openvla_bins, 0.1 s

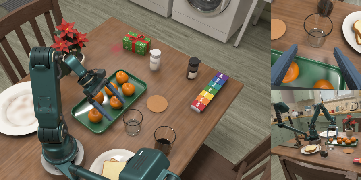R -72 71 1004, 62 70 34, -47 68 -56, 80. Camera 917, 0 -63 -78

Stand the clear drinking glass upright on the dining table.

129 130 129 128 128 128 255
